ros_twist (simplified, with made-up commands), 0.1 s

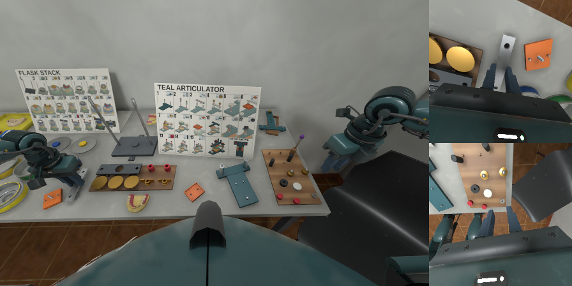R 363 -352 152, 0 0 -100, 18 -98 0, 27. L 406 488 26, 0 0 -100, -9 100 0, 20. Base. Head -2 47. Camera 110 -2 533, 69 -2 -73, -3 -100 0

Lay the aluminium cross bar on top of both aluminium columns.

right_twist: {linear: {x: 0.000, y: 0.000, z: 0.000}, angular: {x: 0.00, y: 0.00, z: 0.00}}
right_gripper: {position: 0.027}
left_twist: {linear: {x: 0.009, y: -0.143, z: 0.084}, angular: {x: -0.08, y: 0.00, z: -0.44}}
left_gripper: {position: 0.000}
cmd_vel: {linear: {x: 0.000, y: 0.000}, angular: {z: 0.00}}
head: {pan: 0.00, tilt: 0.00}
